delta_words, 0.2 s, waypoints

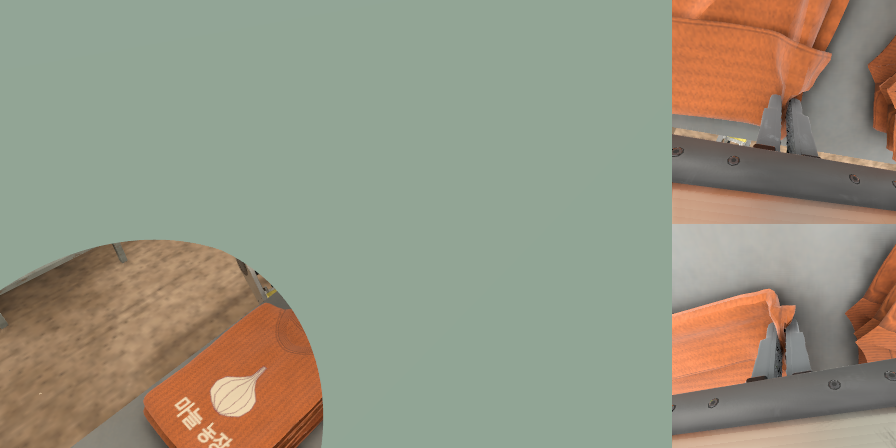R 12 718 660, 5 100 6, -66 7 -75, 6. L -133 717 802, 0 100 0, -66 0 -75, 8. Base. Camera 750, -4 56 83, 100 8 0

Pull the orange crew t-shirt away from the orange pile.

R right 6 up 25 away 6 tipaway 0 close 1 L right 6 up 25 away 6 tipnear 1 close 2 B500500500
